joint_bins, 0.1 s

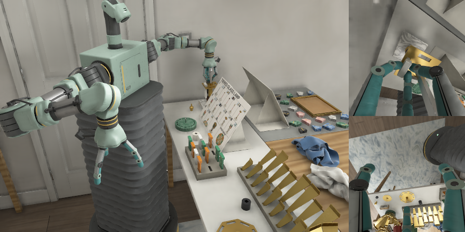R joints 116 85 -99 116 -127 130 75, 332 -451 373, 0 0 -100, 0 100 0, 142, tips 0 -82 147, 71 41 147, -71 41 147. L joints 111 109 -114 71 -121 101 -60, 173 749 192, 6 -8 -99, 99 13 5, 12, tips 0 13 145, 17 -9 147, -10 -3 143. Torso joints 432. Base. Camera 871 -1027 969, -42 77 -49, 88 47 -3

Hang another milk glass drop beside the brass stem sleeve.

128 128 128 128 128 128 128 255 128 128 128 128 128 128 128 128 128 129 127 124 123 133 127 124 20 128 130 129 132 126 130 126 129 129 128 128 128 128
